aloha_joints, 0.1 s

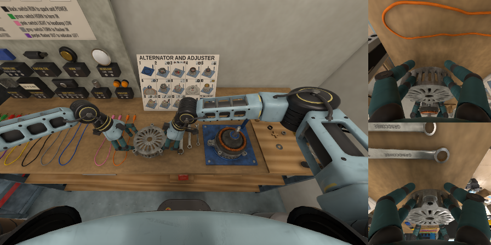R joints 83 20 -102 102 -97 56 82, 395 71 61, 0 37 -93, -100 -1 0, 54, tips 19 -35 131, 19 35 131, -19 37 131, -19 -37 131. L joints 85 76 -105 118 -83 59 36, 394 239 61, 0 -37 -93, 100 1 0, 55, tips 19 36 132, 19 -36 131, -19 -37 131, -19 37 131. Torso joints 742. Base. Head 0 54. Camera 127 2 579, 58 0 -82, 0 -100 0
[1.476, 1.334, -1.829, 2.057, -1.449, 1.028, 0.632, 0.49, 0.019, 0.036, 0.132, 0.019, -0.036, 0.131, -0.019, -0.037, 0.131, -0.019, 0.037, 0.131, 1.443, 0.346, -1.780, 1.780, -1.696, 0.975, 1.436, 0.48, 0.019, -0.035, 0.131, 0.019, 0.035, 0.131, -0.019, 0.037, 0.131, -0.019, -0.037, 0.131, 0.742, 0.000, 0.000, 0.000, 0.001, 0.950]

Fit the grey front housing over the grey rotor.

[1.522, 1.353, -1.787, 2.098, -1.411, 1.095, 0.663, 0.49, 0.019, 0.036, 0.131, 0.019, -0.035, 0.131, -0.019, -0.026, 0.130, -0.019, 0.023, 0.130, 1.489, 0.347, -1.735, 1.809, -1.653, 1.016, 1.454, 0.48, 0.019, -0.035, 0.131, 0.019, 0.035, 0.131, -0.019, 0.023, 0.129, -0.019, -0.023, 0.130, 0.742, 0.000, 0.000, 0.000, 0.000, 0.950]
